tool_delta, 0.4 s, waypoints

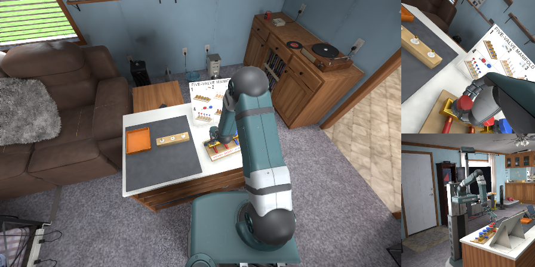R 77 837 518, 0 100 0, -17 0 99, 31, tips 15 26 124, 24 71 126, 6 73 125. Base. Head 0 56. Camera 1744, 0 83 56, 100 0 0

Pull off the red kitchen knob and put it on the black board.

R500500493500500500483t504535485i498479494m499480494 B500500500 E499500
